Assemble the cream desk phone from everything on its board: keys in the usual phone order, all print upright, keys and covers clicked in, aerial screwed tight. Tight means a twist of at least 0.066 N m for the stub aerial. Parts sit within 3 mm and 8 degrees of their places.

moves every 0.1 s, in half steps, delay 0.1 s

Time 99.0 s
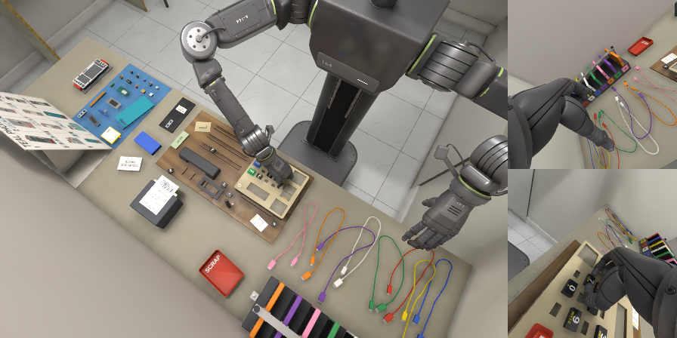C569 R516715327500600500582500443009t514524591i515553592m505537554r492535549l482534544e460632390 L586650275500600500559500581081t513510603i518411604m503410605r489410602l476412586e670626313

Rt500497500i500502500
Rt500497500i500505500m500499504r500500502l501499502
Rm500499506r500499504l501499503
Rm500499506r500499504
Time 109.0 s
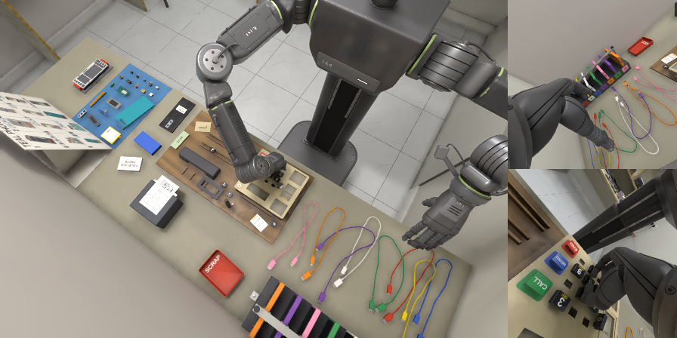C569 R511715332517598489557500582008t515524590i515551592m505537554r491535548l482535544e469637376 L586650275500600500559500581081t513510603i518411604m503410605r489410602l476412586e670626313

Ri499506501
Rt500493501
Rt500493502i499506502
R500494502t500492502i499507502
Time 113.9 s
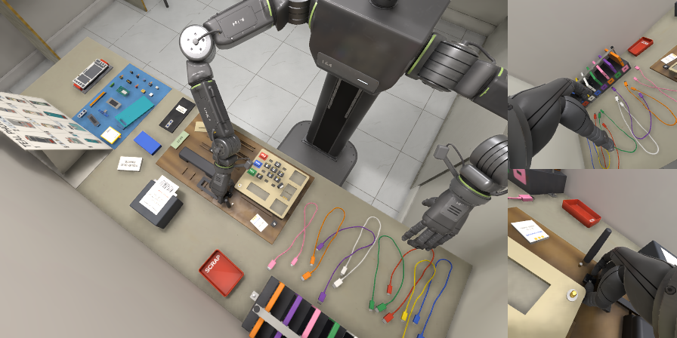C569 R471724312518598489447500415008t515525590i515554592m505537562r491533556l482532550e457641398 L586650275500600500559500581081t513510603i518411604m503410605r489410602l476412586e670626313

Rt500501500i501495500
Rt499498500i500499499
Rt500501499i501498498m500500499r500500499
R500498502t500503498i500497498m500500497r500500497l501500498
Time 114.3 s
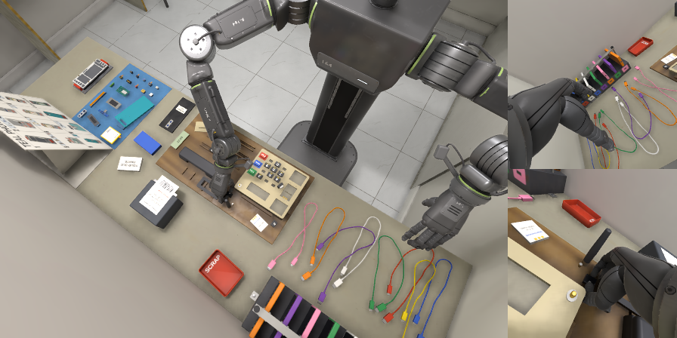C569 R471724312518598489447500415006t514525590i515550592m505537562r491533556l482532550e457641398 L586650275500600500559500581081t513510603i518411604m503410605r489410602l476412586e670626313

R500492502
R500484502t500504499i500496499m500500497l501500498e499486496
R500466502m500500497r500500498l500500498e496474501
R500448502r500500498e493466506
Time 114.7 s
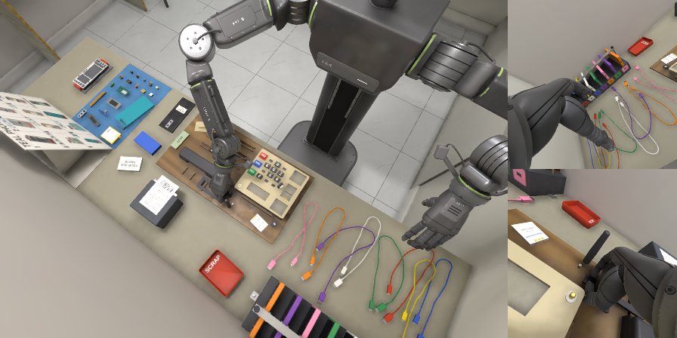C569 R471722312518598489447500415005t515525590i515550592m505537559r492533553l483533548e456641398 L586650275500600500559500581081t513510603i518411604m503410605r489410602l476412586e670626313

R500416502t501504498m500500497r500500498l500500498e490446512
R501394504500498500500e489432517
R507398507500484500500m500500498r500501498l501501498e491428518 Le500496500
R518422510500464500500e497436513
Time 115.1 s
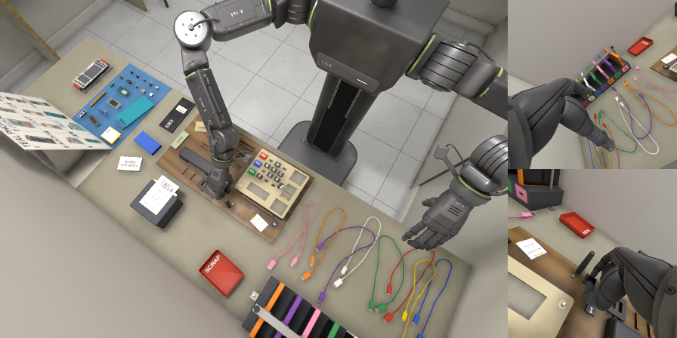C569 R471709311518598489447500415005t515525590i515550592m505537555r492533551l482533545e455633400 L586650275500600500559500581081t513510603i518411604m503410605r489410602l476412586e670626313

R534452517500438500500e497452515
R545470521500416500500e497472515
R556482523500402500500r500501499l500501500e496502511
R560488524500396498500
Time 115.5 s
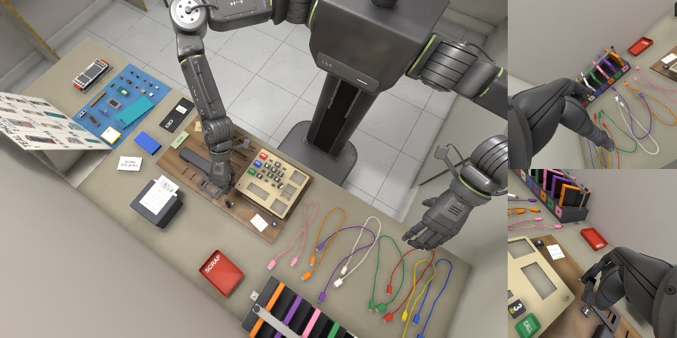C569 R475701314520598495473501404005t515526590i515550592m505537555r492534549l483534544e454624403 L586650275500600500559500581081t513510603i518411604m503410605r489410602l476412586e670626313

R564492526498392498500
R569496529497388496500
R573498530497386496500
R573498530499384496500e519554455
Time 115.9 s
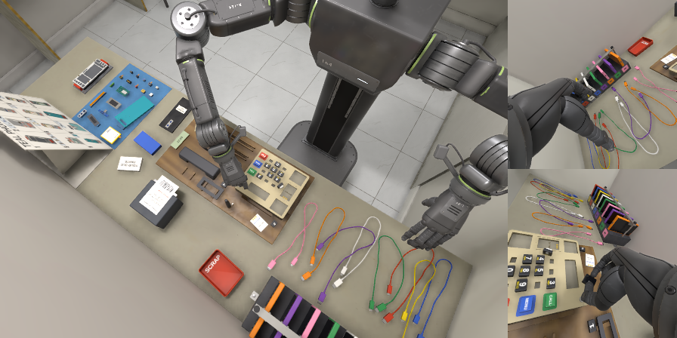C569 R487699319518598509540501408005t515526590i515550592m505537555r492535549l482534544e454630404 L586650275500600500559500581081t513510603i518411604m503410605r489410602l476412586e671626314

R574500532499384496500e528540435
R574502532502382498500e535524423
R576504531502384498500e544514413
R574506532502384498500e551510410
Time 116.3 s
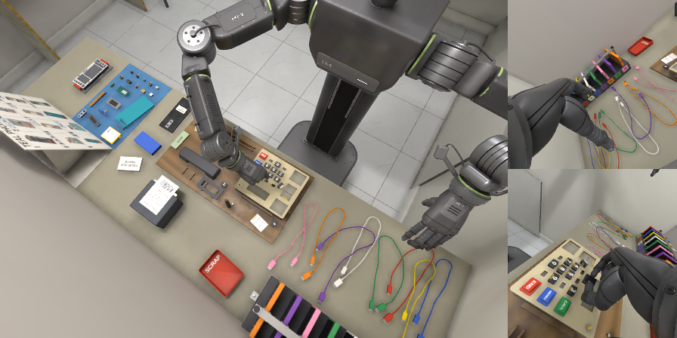C569 R499700323509598518588500452005t515526590i515550592m505537555r492535549l482534544e457637396 L586650275500600500559500581081t513510603i518411604m503410605r489410602l476412586e670626313

R574510534502384498500e558492406
R572514534500384500500e569472398
R570520533500384500500e581456396
R566528531500386500500e591452398
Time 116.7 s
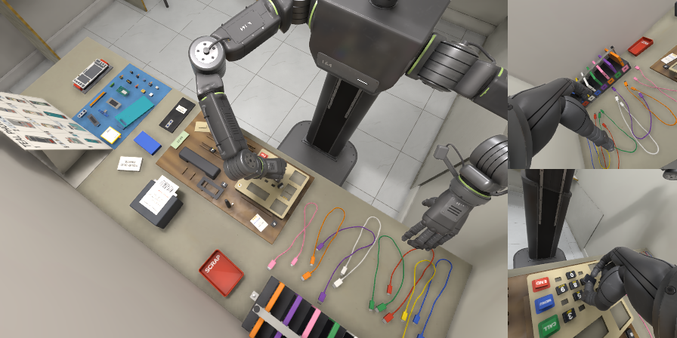C569 R509701328499598521600500509005t515526590i515550592m505537555r492535549l482534544e466636381 L586650275500600500559500581081t513510603i518411604m503410605r489410602l476412586e670626313

R555536528502392500500e597460407
R539542523500402500500e604462418
R524540516500422500500e587474437
R512536510500446500500e565490458
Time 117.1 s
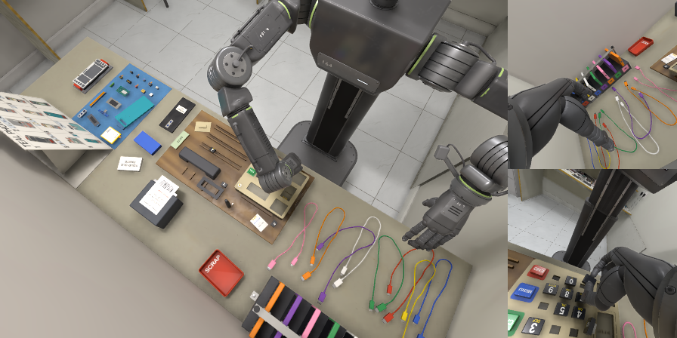C569 R519707332487598516575499566005t515526590i515550592m505537555r492535549l482534544e481629365 L586650275500600500559500581081t513510603i518411604m503410605r489410602l476412586e670626313

R505522505500470500500
R501512504
hold
hold
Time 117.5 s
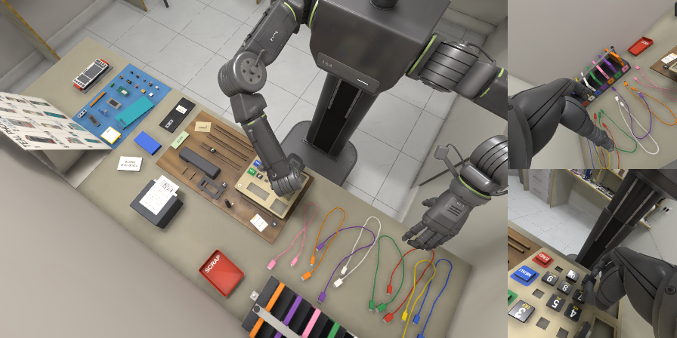C569 R520712332483598512557499582005t515526590i515550592m505537555r492535549l482534544e489628360 L586650275500600500559500581081t513510603i518411604m503410605r489410602l476412586e670626313

hold
R501500504498492500500
R501504506498486500500
R499510506
R499514504
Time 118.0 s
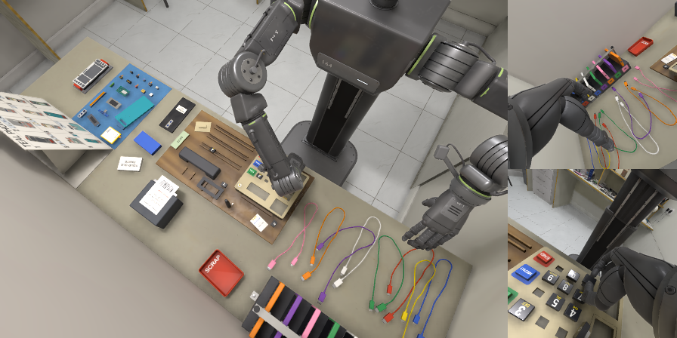C569 R520712333483598512555500583005t515526590i515550592m505537555r492535549l482534544e489628359 L586650275500600500559500581081t513510603i518411604m503410605r489410602l476412586e670626313

R498516502
R500514502
R501512504
Ri501497499
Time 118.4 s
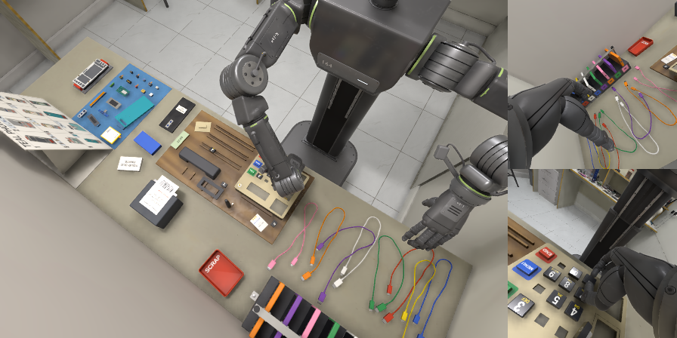C569 R520715333482598511552500586005t515526590i515550592m505537555r492535549l482534544e490630359 L586650275500600500559500581081t513510603i518411604m503410605r489410602l476412586e670626313

Rt500501500i500499500
Rt500499500i500501500
Rt500498500
Rt500498500i500503500
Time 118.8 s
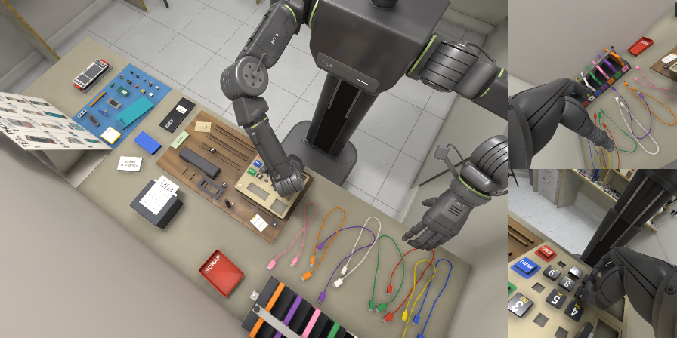C569 R520715333482598511552500586006t515525590i515550592m505537555r492535549l482534544e490630359 L586650275500600500559500581081t513510603i518411604m503410605r489410602l476412586e670626313

Rt499496500i499505500m500500501r500500501
hold
Rt500496501
Rt500496501
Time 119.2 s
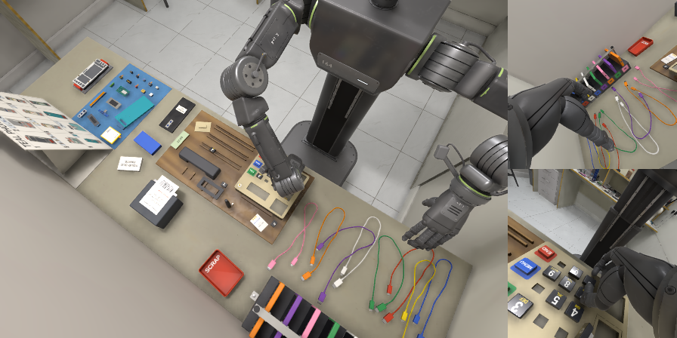C569 R520715333482598511552500586010t515523590i514554592m505537555r492535549l482535544e490630359 L586650275500600500559500581081t513510603i518411604m503410605r489410602l476412586e670626313

R498490500
R498476500t500496501e502480500
R498454502t500499501i500501500m500500502r500500501l500500501e504456499
R501434504t500503500m500500504r500499503l500499503e508434500
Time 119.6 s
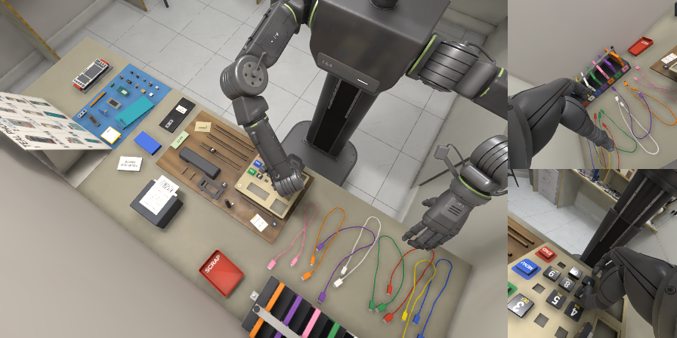C569 R520715333482598510552500586014t515520590i514555592m505537556r492535550l482535544e489629359 L586650275500600500559500581081t513510603i518411604m503410605r489410602l476412586e670626313

R501414504m500500505r500499504e511418504
R501404504m500500504r500499504l500500502e518408507
R498404502m500500503r500500502l500500501e526404509
R498412502r500500502l500500501e537408509
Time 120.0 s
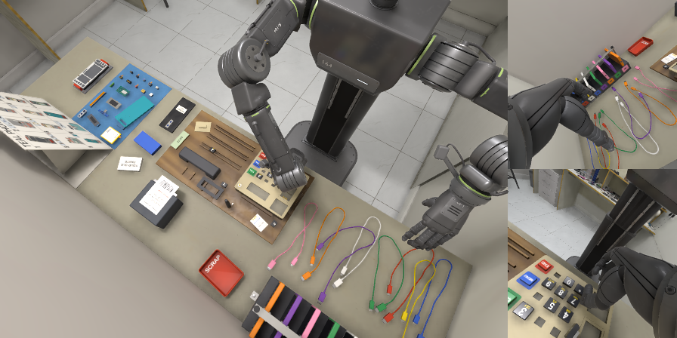C569 R520702333482598510552501586012t515522591i514556592m505537561r492534554l482534547e491616360 L586650275500600500559500581081t513510603i518411604m503410605r489410602l476412586e670626313

R498430502l500500501e536426507
R501448504l500500501e532446506
R500470502l500500501
Rl500499502
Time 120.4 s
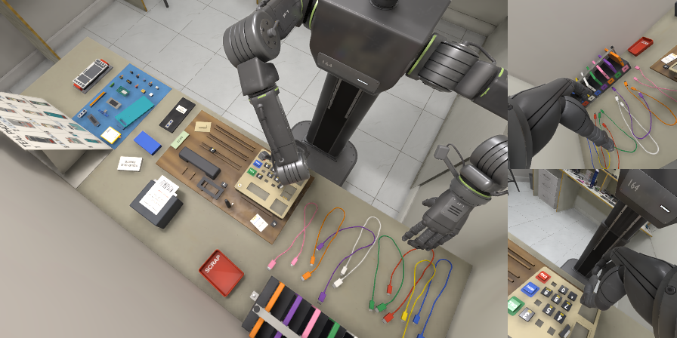C569 R520689333482598510552500586011t515523591i514556592m505537562r492534555l482534548e496602361 L586650275500600500559500581081t513510603i518411604m503410605r489410602l476412586e670626313

hold
hold
hold
hold
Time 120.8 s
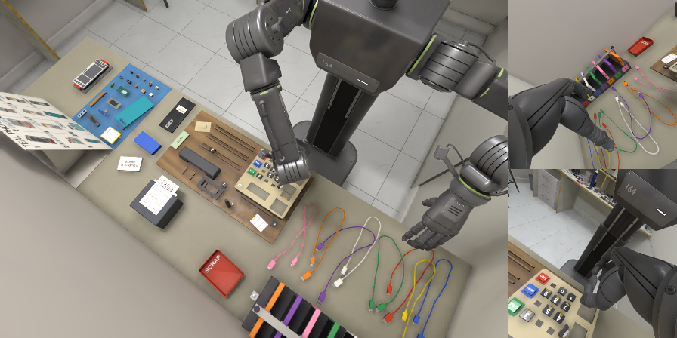C569 R520687333482598511552500586011t515523591i514556592m505537562r492534555l482533550e497601361 L586650275500600500559500581081t513510603i518411604m503410605r489410602l476412586e670626313

R499500504
R495502507499506504500e490504502
R490510510495518507500e469510510
R483516516490532512500e443520520
R480524520487548515500e417532535
R476528521483564516500e396546550
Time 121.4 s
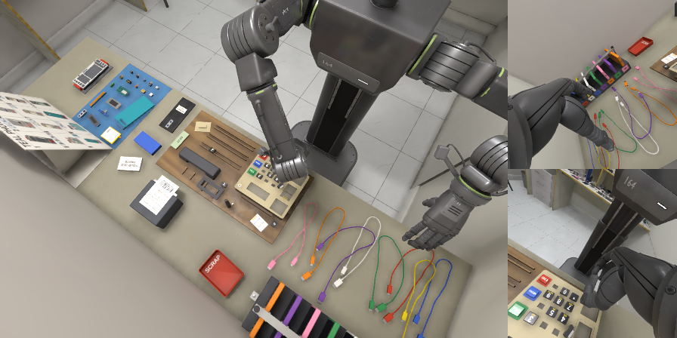C569 R519689334480597510559504581011t515523591i514556592m505537562r492534555l482533550e493602363 L586650275500600500559500581081t513510603i518411604m503410605r489410602l476412586e670626313

R473528520478582515500e381558569
R475524515476596511500e375566589
R474514512473608506500e377574607
R473502506471616498500e386576621
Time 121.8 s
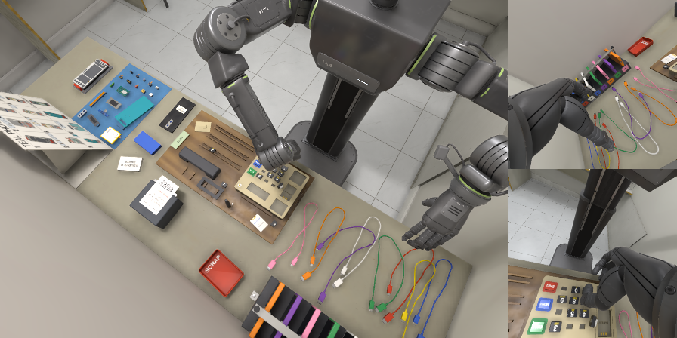C569 R515694336475596509585518549011t515523591i514556592m505537562r492534555l482533550e475610373 L586650275500600500559500581081t513510603i518411604m503410605r489410602l476412586e670626313

R469490500471620490500e401570633
R467480497474618483500e419564635
R464472495477608478500e438558627
R465466497479592476500e455550618
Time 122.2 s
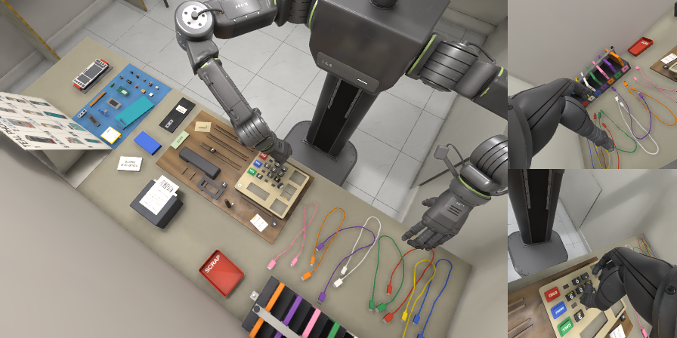C569 R510693337483598508597518482011t515523591i514556592m505537562r492534555l482533550e458622394 L586650275500600500559500581081t513510603i518411604m503410605r489410602l476412586e670626313

R467468499481574479500e470538594
R476476501487552484500e482526569
R486482501492530489500
hold
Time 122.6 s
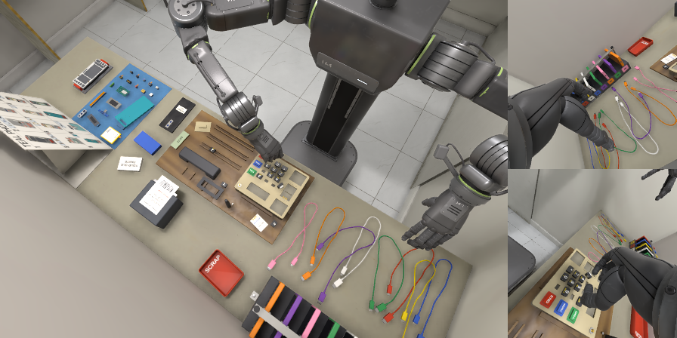C569 R505688336498600501579503439011t515523591i514556592m505537562r492534555l482533550e452629411 L586650275500600500559500581081t513510603i518411604m503410605r489410602l476412586e670626313

R498498502500504498500
hold
hold
hold
hold
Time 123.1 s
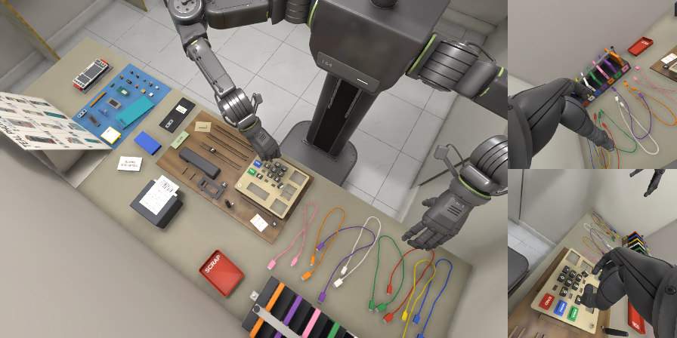C569 R504687336500600500576500435011t515523591i514556592m505537562r492534555l482533550e452629414 L586650275500600500559500581081t513510603i518411604m503410605r489410602l476412586e670626313

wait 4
R500502502
R500504502
R500510502
R500516502
R500522502
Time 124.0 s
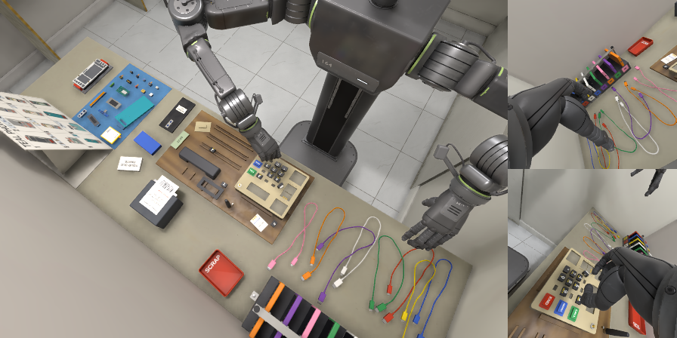C569 R504688336500600500576500435011t515523591i514556592m505537562r492534555l482533550e452630413 L586650275500600500559500581081t513510603i518411604m503410605r489410602l476412586e670626313

R500524502
R500524502
R500522502
R500518502
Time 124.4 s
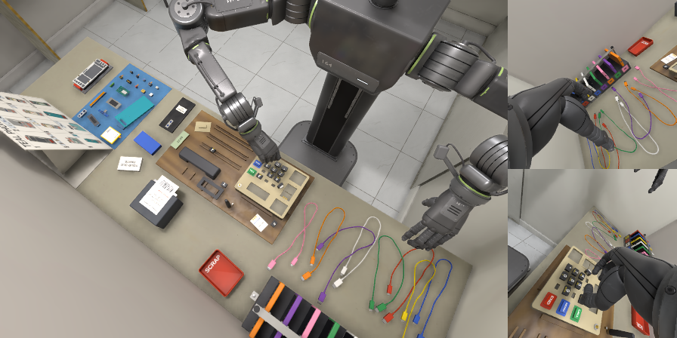C569 R504692335500600500576500435011t515523591i514556592m505537562r492534555l482533550e452631413 L586650275500600500559500581081t513510603i518411604m503410605r489410602l476412586e670626313

R500512502
hold
hold
hold
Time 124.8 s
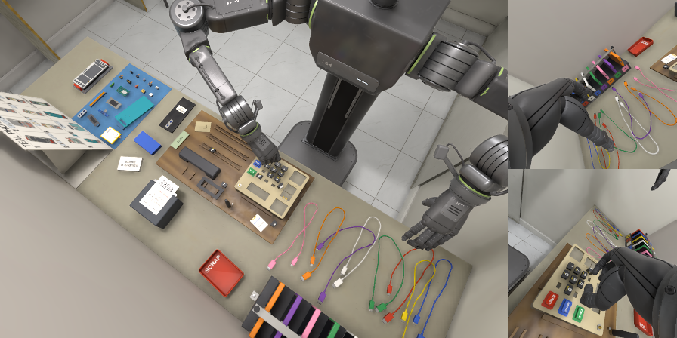C569 R504695335500600500576500435011t515523591i514556592m505537562r492534555l482533550e452633412 L586650275500600500559500581081t513510603i518411604m503410605r489410602l476412586e670626313

hold
R501492504
R500486502t500498500i500502500
R502478491
R505476473
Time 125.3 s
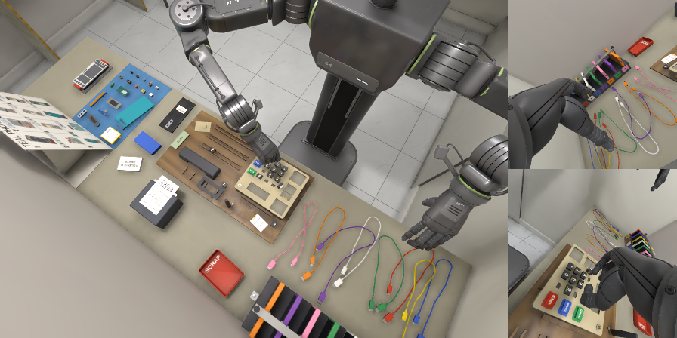C569 R505694335500600500576500435012t515522591i514557592m505537562r492534555l482533550e452632413 L586650275500600500559500581081t513510603i518411604m503410605r489410602l476412586e670626313

R508482437
R511492404e526500409
R515504372498502500500e541508383
R517514354e555518372
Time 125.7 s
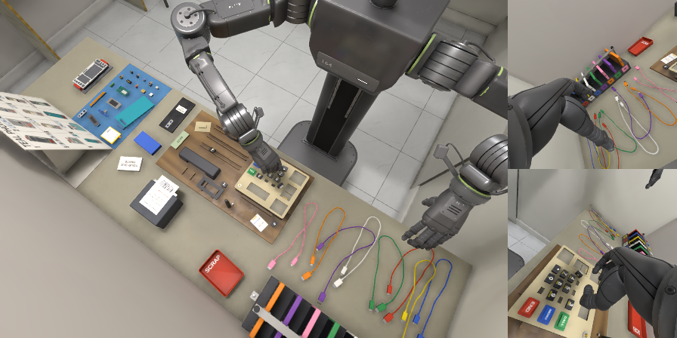C569 R505691324500600501576500435014t515521591i514558592m505537562r492534555l482533550e454632405 L586650275500600500559500581081t513510603i518411604m503410605r489410602l476412586e670626313

R518528347e568532374
R519544353498502500500e581546377
R516566370e589560388
R515584393e590568410
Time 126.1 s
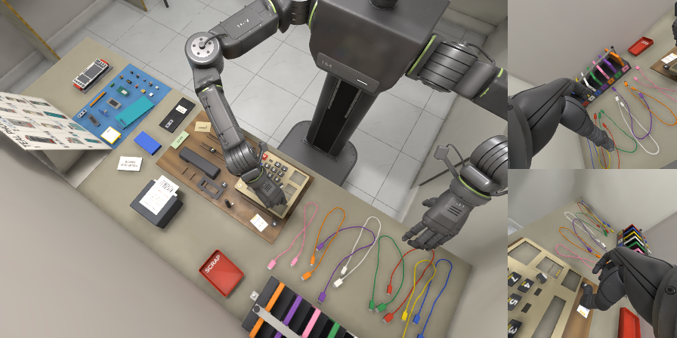C569 R508696299500600501575500434014t515521591i514558592m505537562r492534555l482533550e463636384 L586650275500600500559500581081t513510603i518411604m503410605r489410602l476412586e670626313

R509588427496502501500e575566436
R505582456e557556460
R502564479
R499544494
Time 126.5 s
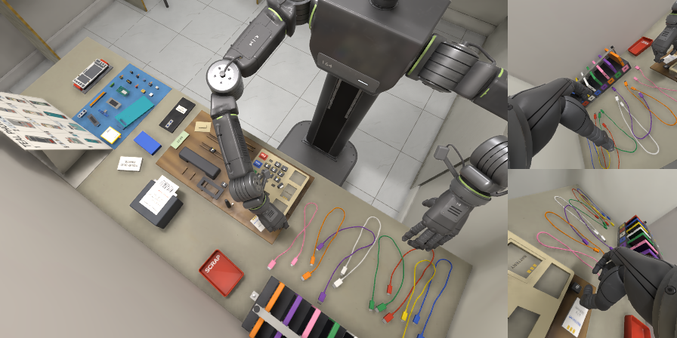C569 R509709287501600501575500434014t515521591i514558592m505537562r492534555l482533550e476646371 L586650275500600500559500581081t513510603i518411604m503410605r489410602l476412586e670626313

R498526500498502500500
hold
hold
hold
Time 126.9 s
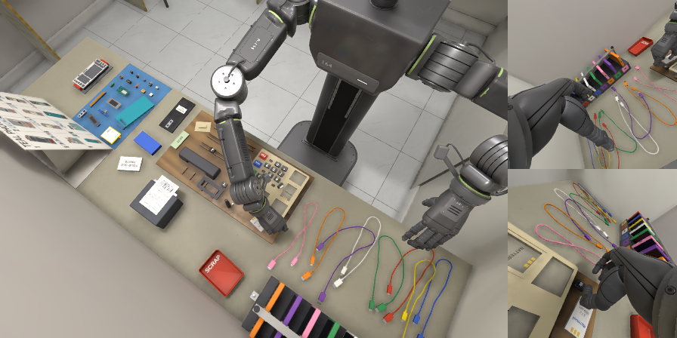C569 R509715286500600500574499433014t515521591i514558592m505537562r492534555l482533550e479650370 L586650275500600500559500581081t513510603i518411604m503410605r489410602l476412586e670626313

hold
R501492504500504500500t499498500i499502500
R501484506502510500500
R500474512505526495500
R501468522508544490500t500499500
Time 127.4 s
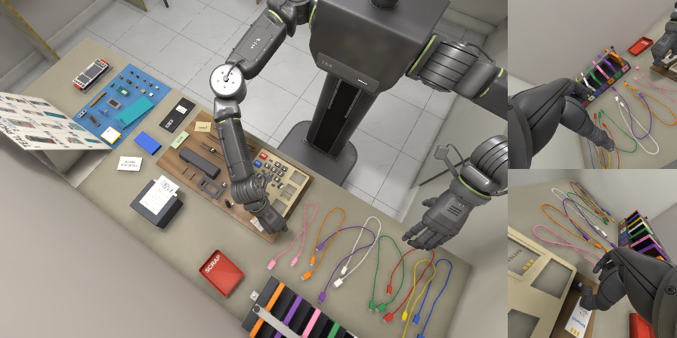C569 R510714286501600500572500431017t514519590i514560592m505537562r492534555l482533550e478649370 L586650275500600500559500581081t513510603i518411604m503410605r489410602l476412586e670626313

R498466539511568483500
R499468555514586479500e446420538
R502476571513594473500e446428546
R504482577510598469500e447462560
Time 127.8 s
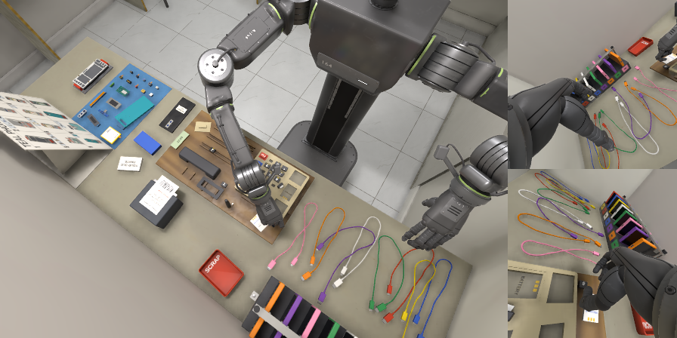C569 R509709292510599504540500408017t514519590i514560592m505537562r492534555l482533550e471641375 L586650275500600500559500581081t513510603i518411604m503410605r489410602l476412586e670626313

R507488582505600466500
R506490580499602465500
R504494581493604467500
R502496579488606470500e479588578
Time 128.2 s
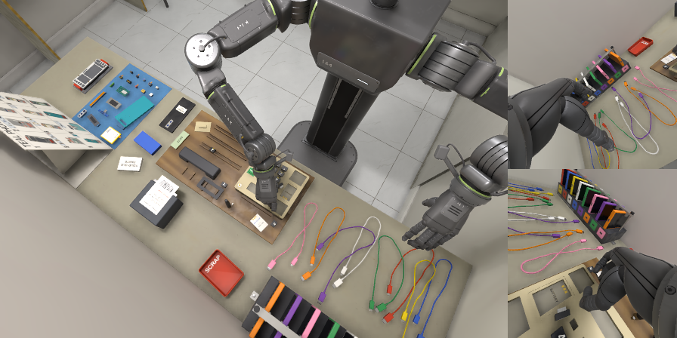C569 R511707305528596497485501401017t514519590i514560592m505537562r492534555l482533550e462639387 L586650275500600500559500581081t513510603i518411604m503410605r489410602l476412586e670626313

R504496577486602472500e492582563
R502498571483594477500e503568542
R504502558484576481500e510556527
R503506544487558486500
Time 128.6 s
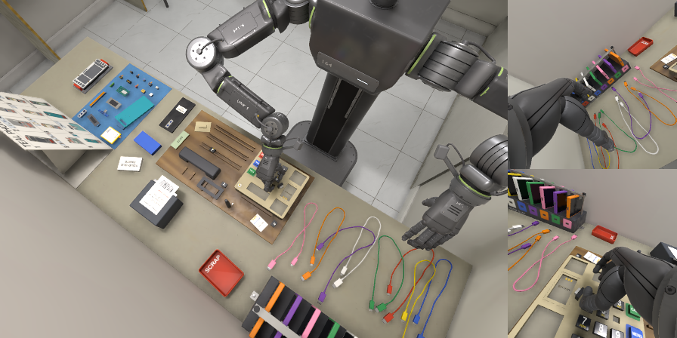C569 R512706317533590471434500424017t514519590i514560592m505537562r492534555l482533550e459653399 L586650275500600500559500581081t513510603i518411604m503410605r489410602l476412586e670626313

R501506526492536491500
R501504514
hold
R501500504500502500500
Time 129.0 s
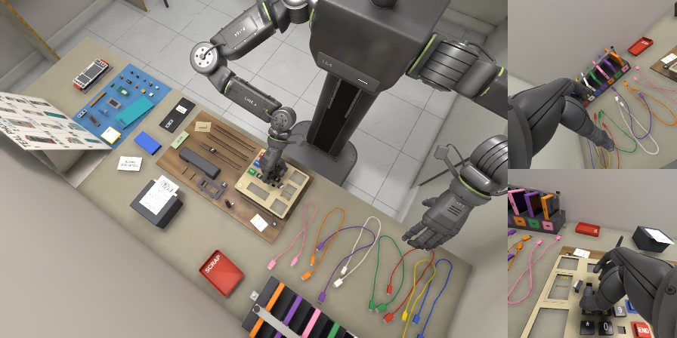C569 R512707321530587460420500440017t514519590i514560592m505537562r492534555l482533550e461659401 L586650275500600500559500581081t513510603i518411604m503410605r489410602l476412586e670626313

hold
hold
R505518495500498500500
R510534488500496500500
R511542485
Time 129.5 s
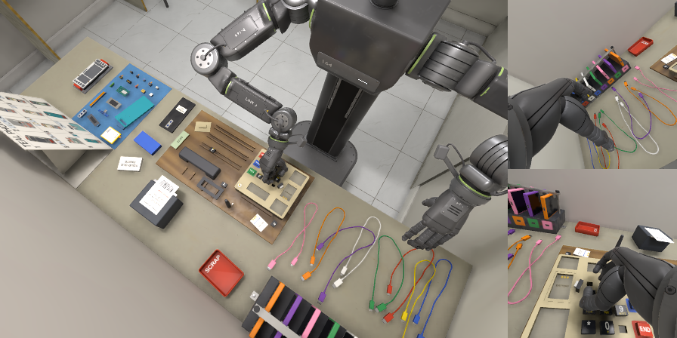C569 R513708320530587460420500440017t514519590i514560592m505537562r492534555l482533550e461659401 L586650275500600500559500581081t513510603i518411604m503410605r489410602l476412586e670626313

R510536488500496500500
R506526491
R505516495t500503500i500496499
R504510499t501505500i501494500
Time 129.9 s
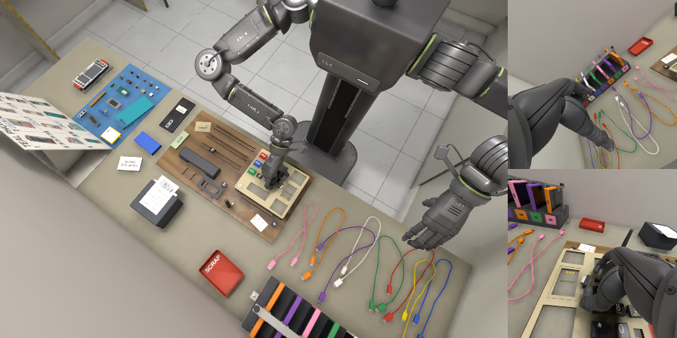C569 R515714318531587461422500438017t514519590i514560592m505537562r492534555l482533550e464663399 L586650275500600500559500581081t513510603i518411604m503410605r489410602l476412586e670626313

hold
R500500502i501495500
Ri501495500
Rt499498500i500499499
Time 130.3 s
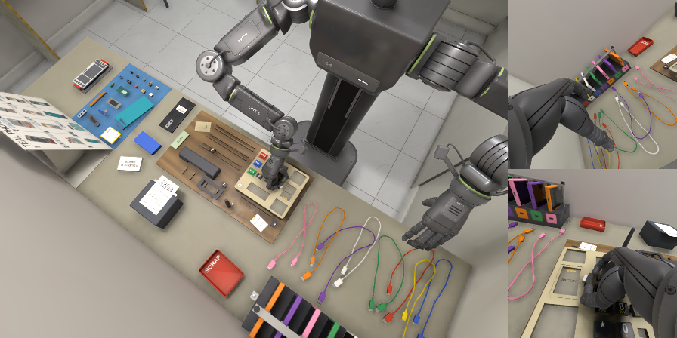C569 R515715317531587461422500438010t515523591i515555592m505537562r492534555l482533550e464664399 L586650275500600500559500581081t513510603i518411604m503410605r489410602l476412586e670626313

Rt499501499i500497498m500500499r500500499l501500499
Rt500503498m500500497r500500497l501500498
Rt501505498i501496499
R498492502i501496499m500500497l500500498e499492494
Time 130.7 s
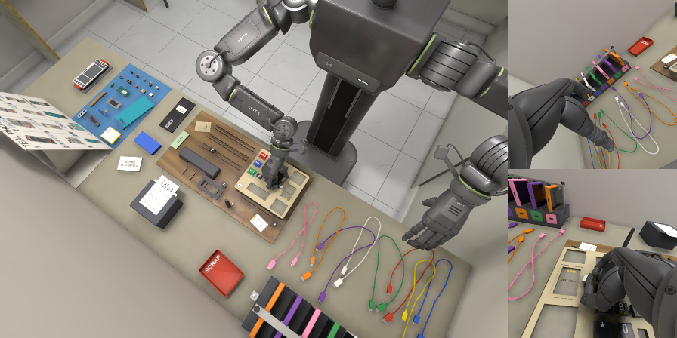C569 R515715317531587461422500438009t514523590i515553591m505537560r492534554l482533549e464664399 L586650275500600500559500581081t513510603i518411604m503410605r489410602l476412586e670626313

R498486502500500502500i501495499m500500497r500500498l500500498e496488493
R496476503503498504500r500500498e492480491
R493468506507492507500m500500497r500500498l500500498
R477464509518478517500r500500498
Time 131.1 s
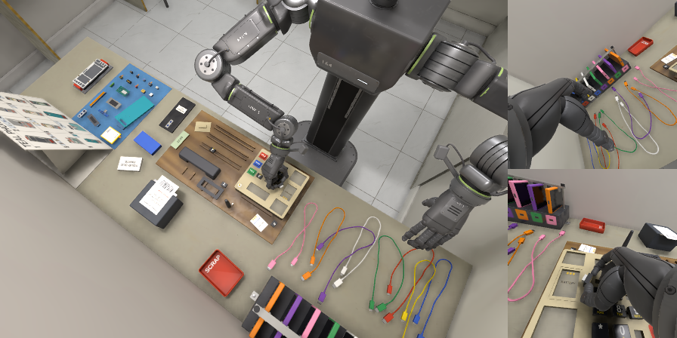C569 R515713317530587462422500437008t515524590i515553592m505537557r492534551l482533547e464662398 L586650275500600500559500581081t513510603i518411604m503410605r489410602l476412586e670626313

R458468515528466529500
R439476523538450545500m500501499r499501498l500501498
R426482527544440556500e474406495
R419488531542434565500e479408496
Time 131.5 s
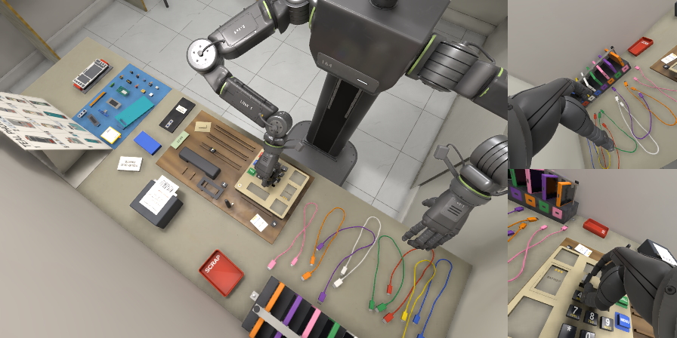C569 R509709320522595478433499426008t515524590i515553592m505537555r492534550l482533545e460653397 L586650275500600500559500581081t513510603i518411604m503410605r489410602l476412586e670626313

R415494534539432572500e485418497
R416498538532432577500r500501499l500501500e487434505
R414502540525432581500e490450510
R417506542515432581500e488466523
